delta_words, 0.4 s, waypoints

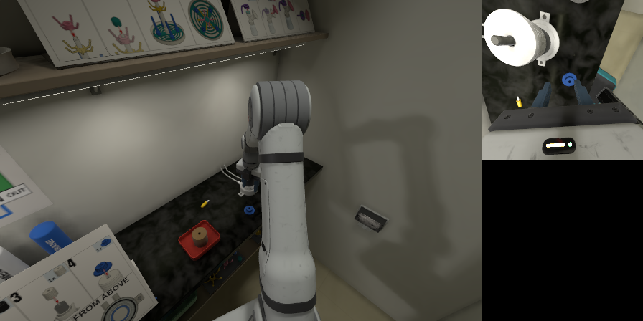R 39 612 605, 0 100 0, 87 0 -50, 46. Base. Camera 726, 0 61 79, 100 0 0

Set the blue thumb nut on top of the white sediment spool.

R left 1 down 72 near 40 cw 3 B500500500
